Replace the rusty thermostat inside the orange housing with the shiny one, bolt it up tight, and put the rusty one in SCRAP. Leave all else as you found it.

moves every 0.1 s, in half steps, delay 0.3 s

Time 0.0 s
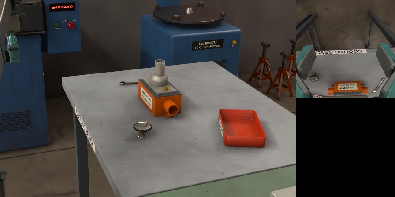C524 R400605559500600500466500594096e402558536

hold
B500504500
B500514500
B500528500
B500541500
B499551500
B499558499
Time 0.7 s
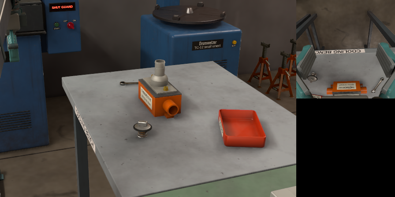C524 R399605562500600500466500594096e402558538

B500561499
B500560500
B499556500
B499548500
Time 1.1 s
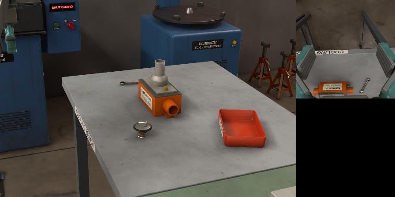C524 R391605584500600500466500594096e394558558

B500538500
B500526500
B500513499
hold
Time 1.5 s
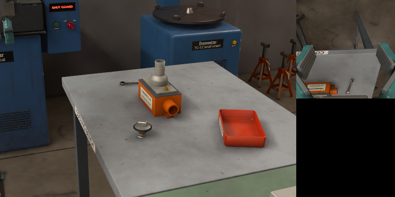C524 R383605606500600500466500594096e386558581

hold
hold
hold
hold
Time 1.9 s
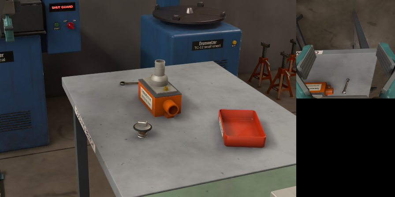C524 R381605611500600500466500594096e383558588

hold
R533498502500510500500
R568496503500520500500
R605494503500528500500
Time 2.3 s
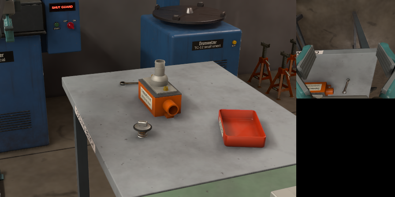C524 R382605611500600500466500594096e384558588

R619492503500532500500
R626492505500534500500
R627492506500534500500
R627492506500534500500
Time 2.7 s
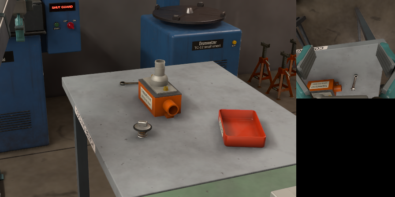C524 R394604611500600500478500598096e392558588

R626490505500536500500
R627490503500536500500
R627492503499536499500
R627492503500534497500
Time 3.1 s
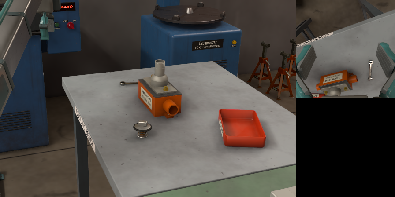C524 R417603612499600500499500600096e413556589

R626492505500534497500
R627492506501534499500
R627492506500536500500
R627492506500536500500
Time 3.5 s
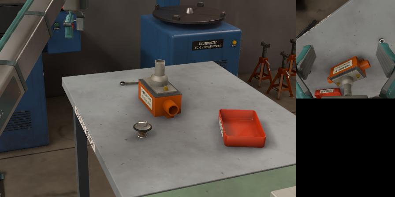C524 R440601612500600500522500598096e433555590

R626492505500534500500
R626492505499534499500
R624492503499534499500
R612494505500532497500
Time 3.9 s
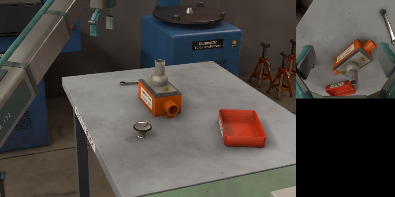C524 R463600613499600500543500590096e454553592

R593494503501526499500
R558496502501516499500
R527498501
R506500500
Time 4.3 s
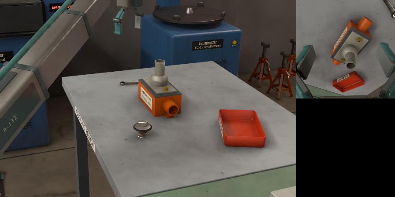C524 R485598614500600500560500580096e473551593

hold
hold
R514514497500514500460
R528528494500528500460
R538538493500538500460
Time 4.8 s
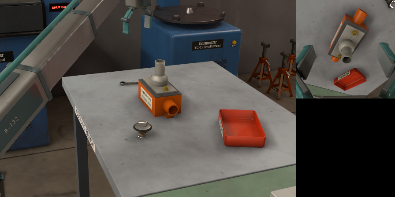C524 R490598614500600500564500577096e480551593

R541538493500540500460
R541538493500540500460
R541540493500540500460
R540538492500538500471
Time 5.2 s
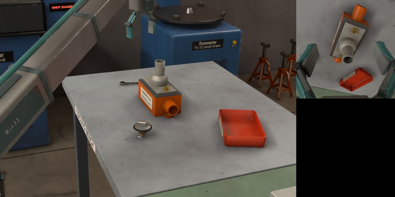C524 R493601613500600500572500569088e483554593

R535534493500542500500
R525524494500558500500
R514514497500576500500
R503504500500588500500
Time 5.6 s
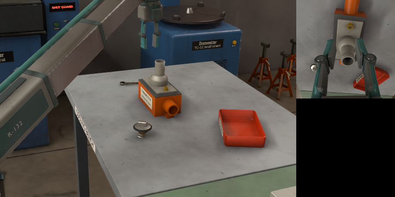C524 R502609612500600500589500547025e490561591

R500498500500588500500
R500498500500562500500
R500500500500532500500
hold
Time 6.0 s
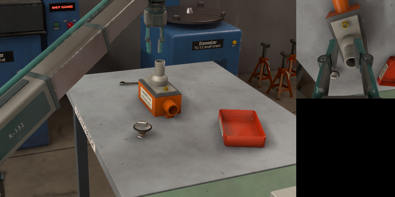C524 R505612611500600500599500513025e493564591

hold
hold
R497528500500496500500
R497560500
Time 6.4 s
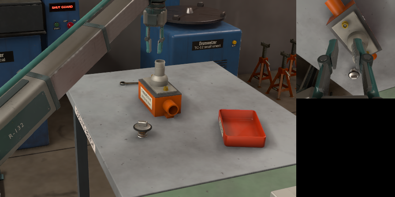C524 R505612611500600500597500477025e493563591

R497588500500494500500
R499596501500494500500
R499584501500494500500
R500564500
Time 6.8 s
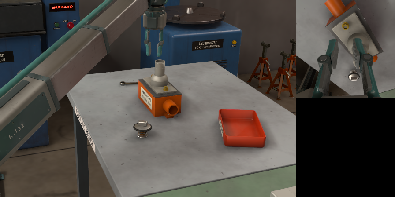C524 R505617611500600500598500479025e493567591

R500542500
R500528500
R500516500
hold
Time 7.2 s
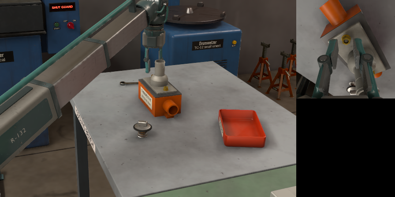C524 R504631611500600500598500482025e492581590

hold
hold
R500500500500498500475
hold
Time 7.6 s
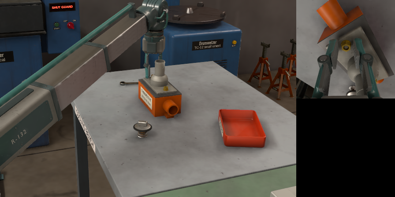C524 R505636611500600500598500482025e492585590

hold
hold
hold
hold
hold
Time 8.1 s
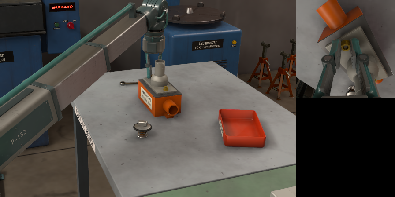C524 R505635611500600500599500483013e492584590

hold
R500502500500478500500
R500502500500434500500
R499502501500394500500
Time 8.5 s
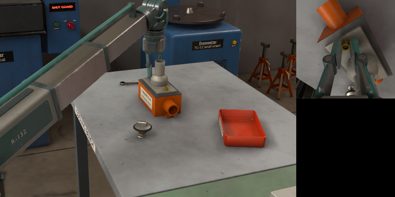C524 R505635611500600500599500483013e492584590

R499502501500376500500
R497502500500372500500
R497502500500370500500
R497502500500370500500
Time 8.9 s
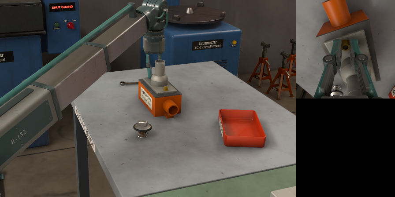C524 R505635611500600500599500515013e492584590

R497502500500370500500
R497502500500370500500
R497502500500370500500
R497502500500370500500
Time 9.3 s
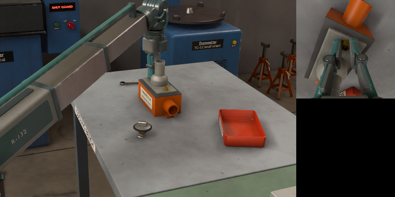C524 R505635611500600500558500582013e492584590

R497502500500372500500
R497502500500372500500
R499502499500370500500
R499502499500370500500
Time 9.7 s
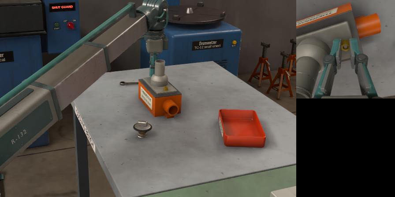C524 R505635611500600500481500598013e492584590

R499502499500370500500
R499502499500370500500
R499502499500370500500
R499502499500370500500
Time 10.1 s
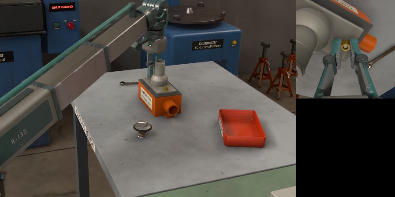C524 R505635611500600500416500555013e492584590

R499502499500372500500
R499502499500372500500
R499502499499370499500
R499502499499370499500
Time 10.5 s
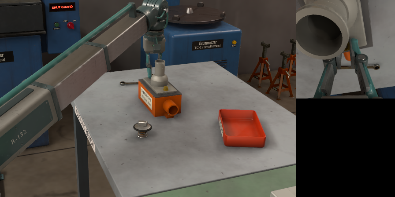C524 R505635611500600500403500477013e493584590

R499502499500370500500
R499502499500370500500
R499502499500370500500
R499502499500370500500
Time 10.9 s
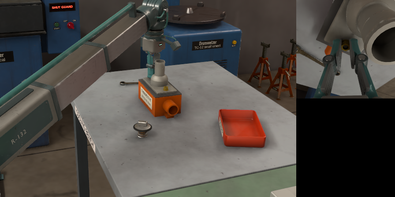C524 R505635611500600500449500414013e492584590

R499502499500372500500
R500502500500396500500
R500502500500438500500
R500502500500474500500
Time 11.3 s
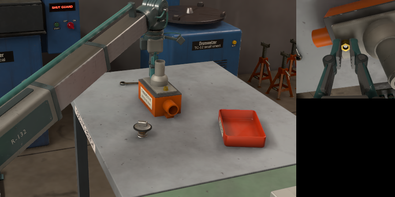C524 R505635611500600500527500404013e492584590

hold
hold
hold
R500502500500500500510
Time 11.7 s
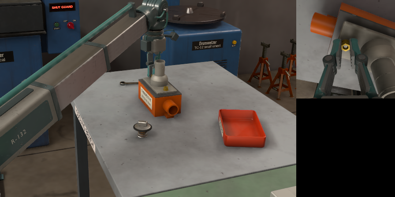C524 R505635611500600500567500426013e492584590

R500502500500500500508
hold
hold
R500500500500526500500
R500498500500568500500
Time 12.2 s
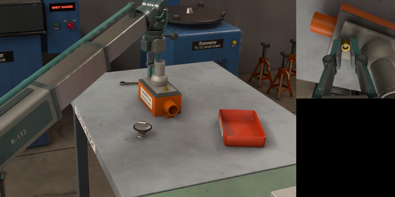C524 R505635611500600500568500427016e492584590

R500500500500604500500
R500500500500622500500
R500500500500628500500
R500500500500630500500
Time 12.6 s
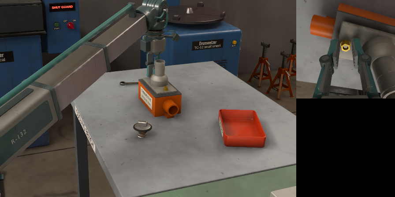C524 R505635611500600500555500417021e492584590

R500500500500630500500
R500500500500630500500
R500500500500628500500
R500500500500628500500
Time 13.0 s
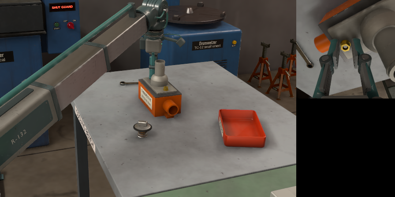C524 R505635611500600500481500402021e492584590

R500500500500628500500
R500500500500630500500
R500500500500630500500
R500500500500630500500
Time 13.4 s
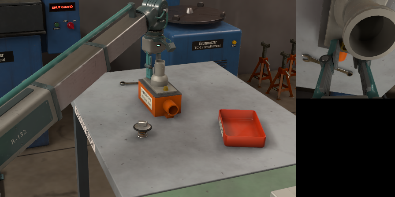C524 R505635611500600500416500446021e492584590

R500500500500628500500
R500500500500628500500
R500500500500628500500
R500500500500630500500
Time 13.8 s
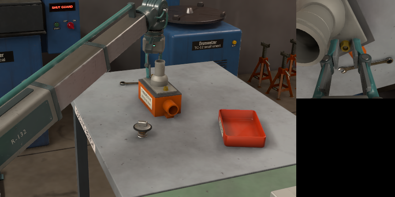C524 R505635611500600500403500523021e492584590

R500500500500630500500
R500500500501630501500
R500500500501628501500
R500500500500628500500
